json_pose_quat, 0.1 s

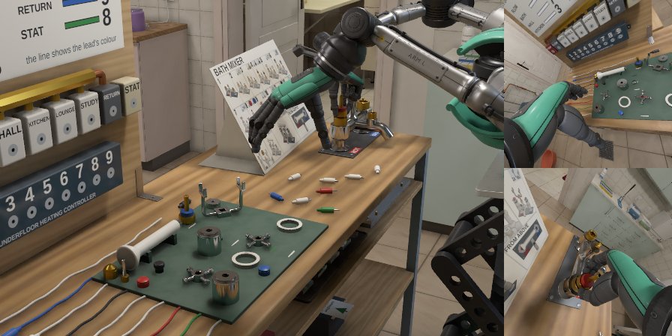R 508 -215 118, 0 0 -100, -14 -99 0, 30, tips 15 23 125, 24 68 125, 7 69 126, -10 43 56, -22 42 51. L 312 494 274, 1 0 -100, -88 -47 -1, 96, tips 15 12 123, 21 -106 124, 4 -106 125, -13 -107 122, -28 -104 102. Base. Camera -159 1464 648, 46 -81 -36, -87 -49 0
{"right": {"position": [0.508, -0.215, 0.118], "rotation": [0.002, 0.997, -0.072, 0.002], "gripper": 0.030, "thumb": [0.015, 0.023, 0.125], "index": [0.024, 0.068, 0.125], "middle": [0.007, 0.069, 0.126], "ring": [-0.010, 0.043, 0.056], "little": [-0.022, 0.042, 0.051]}, "left": {"position": [0.312, 0.494, 0.274], "rotation": [0.002, -0.859, 0.512, -0.004], "gripper": 0.096, "thumb": [0.015, 0.012, 0.123], "index": [0.021, -0.106, 0.124], "middle": [0.004, -0.106, 0.125], "ring": [-0.013, -0.107, 0.122], "little": [-0.028, -0.104, 0.102]}, "base": [0.000, 0.000, 0.000]}

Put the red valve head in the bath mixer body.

{"right": {"position": [0.508, -0.216, 0.118], "rotation": [0.002, 0.997, 0.080, 0.002], "gripper": 0.033, "thumb": [0.015, 0.022, 0.125], "index": [0.024, 0.071, 0.125], "middle": [0.007, 0.071, 0.126], "ring": [-0.011, 0.042, 0.056]}, "left": {"position": [0.312, 0.494, 0.273]}}
